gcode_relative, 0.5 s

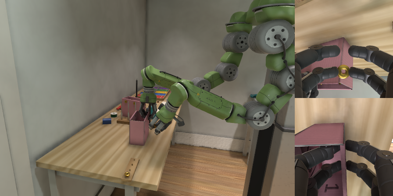R 548 -59 109, 0 0 -100, -100 2 0, 0, tips 19 -8 143, 18 8 143, -18 8 143, -18 -8 143. L 478 117 114, 41 -30 -86, 49 87 -7, 10, tips 19 13 131, 18 -13 131, -18 -15 131, -18 15 131. Base. Camera 403 958 487, 14 -96 -25, -99 -15 2

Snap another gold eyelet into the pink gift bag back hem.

T1 G91 G1 X0.0 Y0.0 Z0.0 A0.0 B0.0 C0.0 S0.1
T2 G91 G1 X2.9 Y-28.1 Z0.6 A-11.5 B-2.9 C11.6 S10.4
T2 M100 (middle) 0.0 2.0 -1.6
T2 M100 (ring) 0.0 -1.0 -1.0
